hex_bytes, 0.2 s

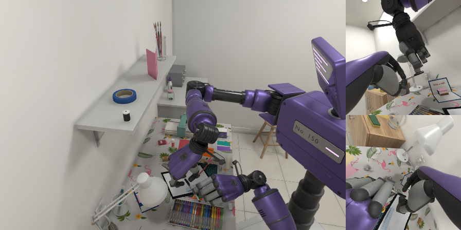R 63 940 802, 15 96 25, -92 23 -33, 8, tips 29 57 195, 30 107 198, 11 75 129, -17 71 115, -37 68 104. L 101 954 734, -85 52 -8, 43 78 45, 0, tips 30 -67 196, 33 -92 198, 11 -79 110, -17 -75 98, -39 -74 89. Camera 1149, -1 54 84, 100 1 0

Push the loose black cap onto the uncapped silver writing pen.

7F67F57FC800800800F4B800800800800800800800800800800800800800800800800800800800800800FFF800800800800800800800800800800800800800800800
